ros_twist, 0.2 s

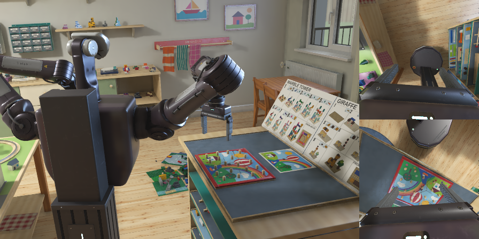R 242 -425 191, 0 0 -100, 66 75 0, 110. L 283 138 205, 0 0 -100, 0 -100 0, 110. Base. Camera -983 -361 667, 95 6 -32, 5 -100 -4

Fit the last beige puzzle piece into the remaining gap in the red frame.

finished: true
